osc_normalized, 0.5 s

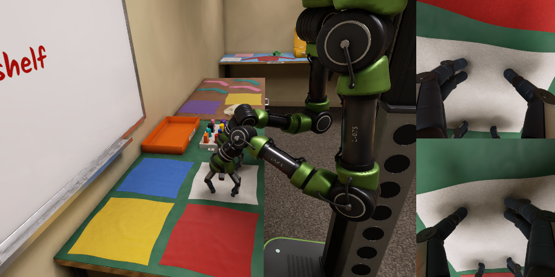R 394 -71 21, 0 0 -100, -100 3 0, 57, tips 0 -38 145, 12 36 147, -12 36 147. L 388 99 19, 0 0 -100, 100 4 0, 57, tips 0 38 145, 12 -36 147, -12 -36 147. Base. Camera 252 822 614, 22 -86 -46, -98 -21 -6

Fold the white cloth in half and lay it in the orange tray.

[-0.003, 0.001, -0.045, 0.000, 0.000, 0.000, 0.09, 0.000, 0.000, 0.000, 0.000, 0.000, 0.000, 0.000, 0.000, 0.000, -0.001, 0.000, -0.033, 0.000, 0.000, 0.000, 0.09, 0.000, 0.000, 0.000, 0.000, 0.000, 0.000, 0.000, 0.000, 0.000, 0.000, 0.000, 0.000]
